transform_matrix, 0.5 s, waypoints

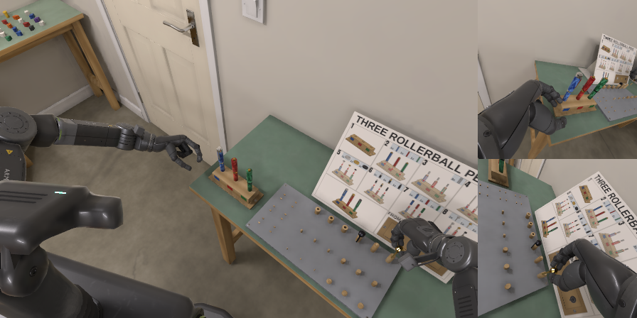R 407 -528 98, 0 0 -100, 92 39 0, 11, tips 16 31 124, 23 56 125, 6 58 126, -10 41 59, -22 41 54. L 535 90 82, -34 -75 -57, -91 42 -1, 29, tips 15 -25 125, 24 -69 126, 6 -69 126, -10 -40 66, -21 -39 59. Base. Camera 17 -259 868, 57 21 -79, 29 -96 -5
right matrix: -0.390 0.921 0.002 0.407 0.921 0.390 -0.002 -0.528 -0.003 0.001 -1.000 0.098; gripper: 0.011; thumb: 0.016 0.031 0.124; index: 0.023 0.056 0.125; middle: 0.006 0.058 0.126; ring: -0.010 0.041 0.059; little: -0.022 0.041 0.054
left matrix: -0.246 -0.908 -0.339 0.535 -0.518 0.418 -0.746 0.090 0.819 -0.008 -0.574 0.082; gripper: 0.029; thumb: 0.015 -0.025 0.125; index: 0.024 -0.069 0.126; middle: 0.006 -0.069 0.126; ring: -0.010 -0.040 0.066; little: -0.021 -0.039 0.059
base: 0.000 0.000 0.000

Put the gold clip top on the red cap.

right matrix: -0.390 0.921 0.002 0.421 0.921 0.390 -0.002 -0.481 -0.002 0.001 -1.000 0.143; gripper: 0.000; thumb: 0.015 0.037 0.123; index: 0.024 0.055 0.125; middle: 0.006 0.054 0.124; little: -0.021 0.041 0.054
left matrix: -0.246 -0.908 -0.338 0.535 -0.519 0.418 -0.746 0.091 0.819 -0.008 -0.574 0.081; gripper: 0.030; index: 0.023 -0.069 0.126; middle: 0.007 -0.070 0.126; ring: -0.010 -0.041 0.066; little: -0.021 -0.040 0.059
